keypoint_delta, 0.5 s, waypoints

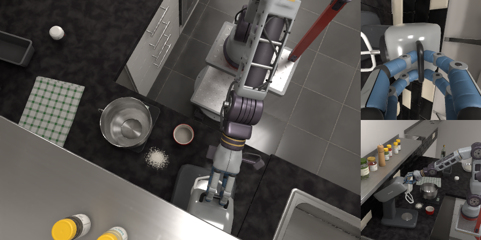R 91 795 -14, -22 51 -83, -13 -86 -50, 4, tips 18 -10 146, 18 10 147, -18 11 147, -18 -11 146. Camera 1259, 0 97 24, 100 0 0

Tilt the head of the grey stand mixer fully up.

R487467454497479487499485494t500511495i500485493m500486494r500519492
